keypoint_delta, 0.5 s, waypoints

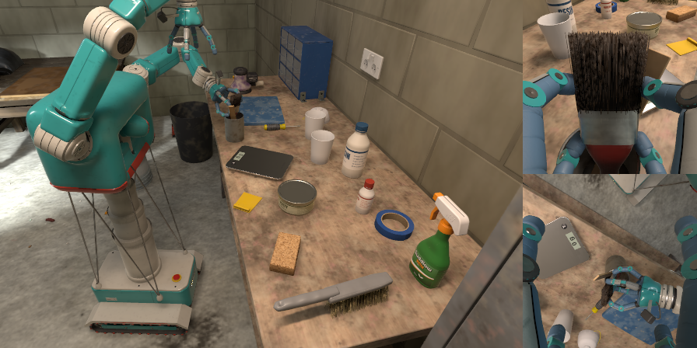R -219 263 1052, 0 100 0, 2 0 100, 126, tips 0 -73 123, 72 0 123, 0 72 123, -72 0 123. L -104 509 1175, 65 34 -68, -38 -63 -67, 62, tips 0 37 122, 40 0 122, 0 -38 122, -37 0 122. Camera 1559, 1 58 82, 100 -1 0

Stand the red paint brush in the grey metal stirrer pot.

R500500500 L501502500505510510494492491t500485495i479501493m502520494r519501494
